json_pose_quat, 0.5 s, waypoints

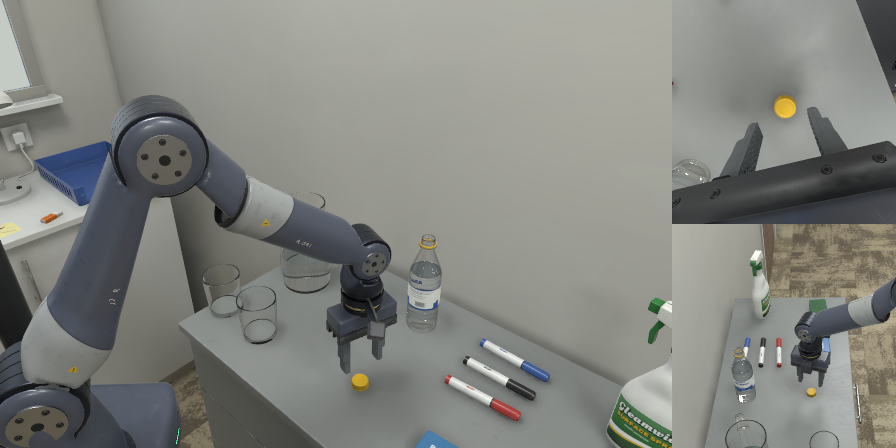R 490 177 66, -1 0 -100, -89 -46 1, 54. Camera 441 -453 704, 1 87 -50, 100 -3 -2
{"arm": {"position": [0.490, 0.177, 0.066], "rotation": [0.002, 0.854, -0.520, -0.002], "gripper": 0.054}}

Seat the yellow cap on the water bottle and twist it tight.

{"arm": {"position": [0.489, 0.176, 0.034]}}
